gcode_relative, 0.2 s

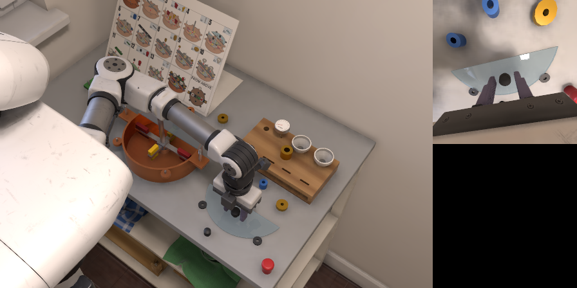R 549 -166 844, 0 0 -100, 0 -100 0, 39. Base. Camera 10 -496 1949, 49 36 -80, 59 -80 1

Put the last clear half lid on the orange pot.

G91 G1 X0.0 Y-0.1 Z-2.1
